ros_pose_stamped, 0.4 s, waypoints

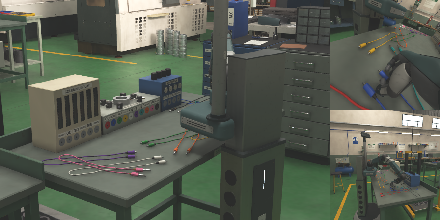R 381 -326 8, -36 -14 -92, -36 93 0, 15, tips 17 26 106, 17 68 108, 6 44 74. Base. Camera -1358 1534 767, 73 -62 -28, -65 -76 0
pose: {position: {x: 0.3815, y: -0.3259, z: 0.0082}, orientation: {x: 0.182, y: -0.963, z: 0.036, w: 0.195}}
gripper: {position: 0.0145}
thumb: {thumb_x: 0.0171, thumb_y: 0.0261, thumb_z: 0.1064}
index: {index_x: 0.0174, index_y: 0.0677, index_z: 0.1077}
middle: {middle_x: 0.0062, middle_y: 0.0436, middle_z: 0.0741}
base: {forward: 0.0000, left: 0.0000, turn_left: 0.000}

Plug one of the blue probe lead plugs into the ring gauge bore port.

pose: {position: {x: 0.3822, y: -0.3257, z: -0.0059}, orientation: {x: 0.183, y: -0.963, z: 0.038, w: 0.195}}
gripper: {position: 0.0149}
thumb: {thumb_x: 0.0173, thumb_y: 0.0255, thumb_z: 0.1067}
index: {index_x: 0.0177, index_y: 0.0682, index_z: 0.1079}
middle: {middle_x: 0.0062, middle_y: 0.0437, middle_z: 0.0742}
